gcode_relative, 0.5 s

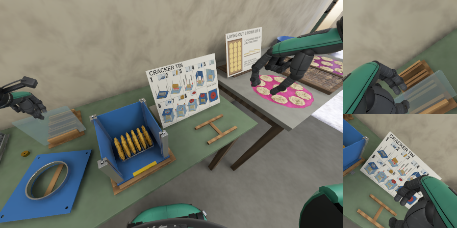R 363 -290 361, 0 1 -100, 88 48 1, 31, tips 15 24 124, 23 70 125, 7 70 125, -10 40 66, -22 39 59. L 515 465 175, 2 0 -100, -90 -43 -1, 18, tips 15 -31 124, 24 -63 126, 6 -64 126, -9 -40 66, -21 -39 59. Base. Head -7 42. Camera 124 -10 545, 67 -9 -74, -12 -99 1

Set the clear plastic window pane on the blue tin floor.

T2 G91 G1 X0.0 Y0.4 Z-19.5 A0.0 B0.0 C0.0 S17.7
